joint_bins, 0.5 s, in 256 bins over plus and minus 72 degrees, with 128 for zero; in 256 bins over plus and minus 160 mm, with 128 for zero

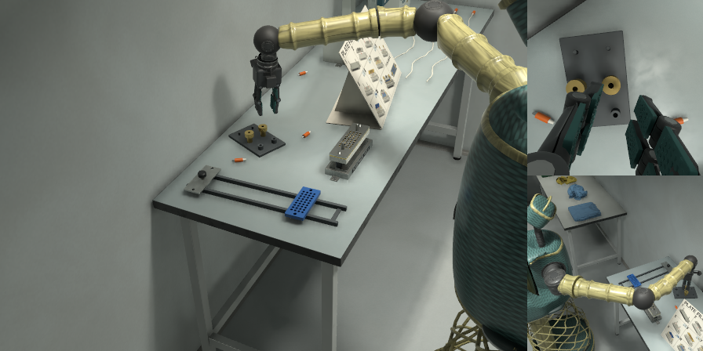R joints 101 48 72 75 -83 -78 -108, 905 -411 127, 8 0 -100, -72 -69 -6, 38. Torso joints 610. Base. Camera 13 1145 1140, 41 -70 -58, -88 -47 -5

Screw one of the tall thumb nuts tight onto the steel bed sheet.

122 121 128 115 132 125 115 86 128 128 128 128
